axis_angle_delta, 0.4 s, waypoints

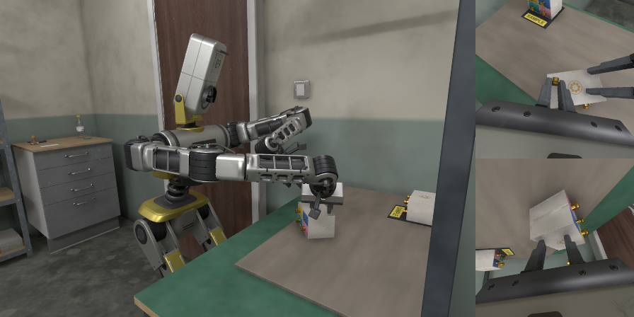R 520 82 95, -27 60 -75, -91 -41 -1, 36. L 458 140 124, 55 42 -72, 42 -89 -20, 13. Base. Camera 844 -687 434, -63 75 -21, 77 64 -3

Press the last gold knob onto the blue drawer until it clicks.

right position: -0.1 0.0 -1.6; rotation: -0.99 -0.12 0.09 1.2; gripper: 3.6
left position: -0.6 -9.4 -2.1; rotation: -0.67 -0.54 0.51 30.2; gripper: 0.0
